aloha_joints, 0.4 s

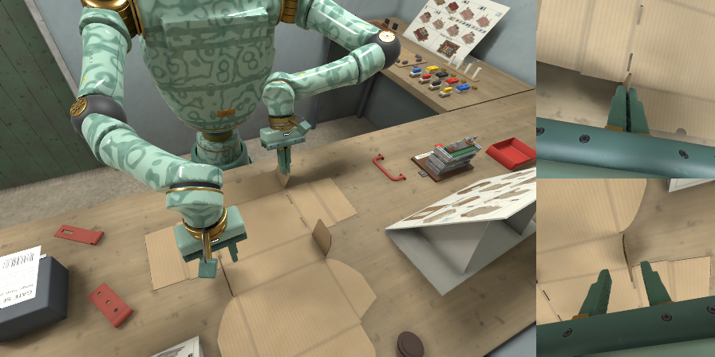R joints 77 17 -58 55 98 -112 68, 635 -167 111, 8 8 -99, -1 -100 -8, 40. L joints 90 28 -105 123 80 -97 131, 425 80 76, 39 -2 -92, 0 -100 2, 2. Torso joints 322. Base. Camera 880 -206 624, -59 31 -74, 40 91 6
[1.569, 0.496, -1.838, 2.143, 1.390, -1.685, 2.282, 0.02, 1.351, 0.296, -1.018, 0.963, 1.712, -1.963, 1.186, 0.36, 0.322, 0.000, 0.000, 0.000]

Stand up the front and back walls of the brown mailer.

[1.579, 0.441, -1.749, 1.744, 1.891, -1.606, 1.824, 0.00, 1.355, 0.291, -1.017, 0.949, 1.711, -1.962, 1.178, 0.36, 0.321, 0.000, 0.000, 0.000]
